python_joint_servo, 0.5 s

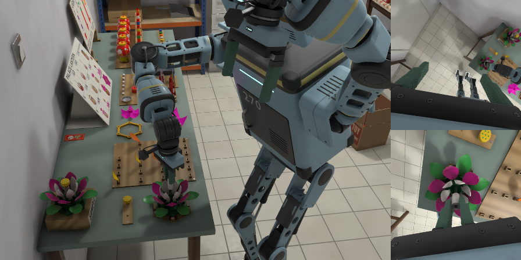R joints 109 21 -109 102 -93 72 -104, 431 -59 131, 0 0 -100, 11 -99 0, 16. L joints -6 147 60 62 127 -113 24, 445 318 688, 21 0 -98, 0 -100 0, 110. Torso joints 469. Base. Camera 898 867 1084, -42 -69 -59, -85 52 0
right.servo_j([1.904, 0.360, -1.903, 1.787, -1.627, 1.251, -1.814])
right.gripper.move(0.016)
left.servo_j([-0.107, 2.567, 1.041, 1.080, 2.223, -1.968, 0.427])
left.gripper.move(0.110)
torso.move(0.469)
base.move(0.000, 0.000, 0.000)

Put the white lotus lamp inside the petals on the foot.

right.servo_j([1.884, 0.355, -1.914, 1.775, -1.647, 1.237, -1.814])
right.gripper.move(0.000)
